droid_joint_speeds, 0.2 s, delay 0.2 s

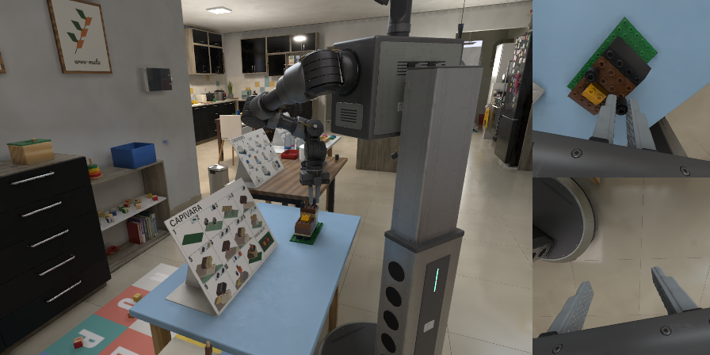R joints 65 66 -121 130 -50 -39 -89, 241 -380 141, 0 0 -100, 78 -63 0, 74. L joints 72 11 -119 121 -70 -32 0, 301 115 148, 0 0 -100, -32 -95 0, 14. Torso joints 889. Base. Camera -670 797 619, 86 -41 -30, -44 -90 -3

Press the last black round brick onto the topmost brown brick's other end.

[0.00, 0.00, 0.00, 0.00, 0.00, 0.00, 0.01, 0.32, -0.07, 0.01, -0.01, -0.09, 0.05, -0.04, -0.10, 1.00, 0.000, 0.000, 0.000, 0.00]
